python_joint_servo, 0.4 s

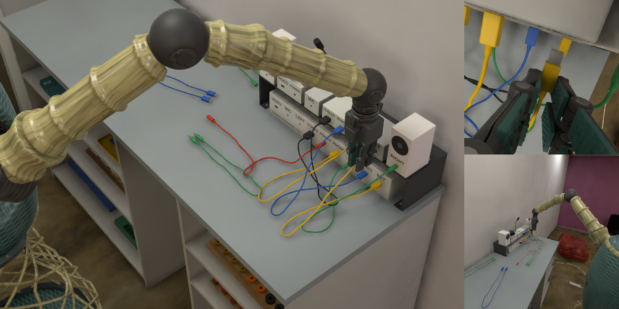R joints 137 28 -12 75 -13 -56 -19, 801 -635 1002, 2 0 -100, -5 -100 0, 13. Torso joints 613. Base. Camera -214 -1402 2202, 45 57 -68, 76 -65 -4
arm.servo_j([2.387, 0.489, -0.216, 1.309, -0.221, -0.970, -0.328])
arm.gripper.move(0.013)
torso.move(0.613)
base.move(0.000, 0.000, 0.000)

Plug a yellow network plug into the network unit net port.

arm.servo_j([2.378, 0.483, -0.209, 1.301, -0.217, -0.973, -0.323])
arm.gripper.move(0.000)
